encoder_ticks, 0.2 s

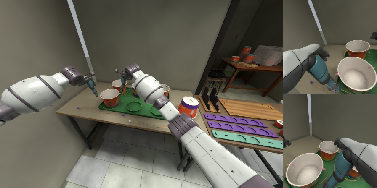R joints 86 2 -41 70 30 -67 43, 943 177 1001, 6 40 -91, 99 9 11, 119, tips 21 -44 130, 30 159 131, 6 160 131. L joints 90 58 -59 96 43 -66 71, 878 386 1001, 23 -19 -95, -87 -48 -12, 110, tips 24 8 153, 30 -128 154, 8 -117 155. Torso joints 443. Base. Head 0 35. Camera 222 0 1415, 82 0 -57, 0 -100 0
3027,2067,1577,2842,2390,1281,2541,119,21,-44,130,30,159,131,6,160,131,3072,2704,1375,3135,2542,1298,2857,110,24,8,153,30,-128,154,8,-117,155,443,0,0,2048,2049,2446

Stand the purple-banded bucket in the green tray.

3027,2067,1577,2842,2390,1281,2541,119,21,-44,130,30,159,130,5,161,132,3072,2704,1375,3135,2542,1298,2857,118,21,13,152,34,-130,154,9,-131,154,443,0,0,2048,2049,2446
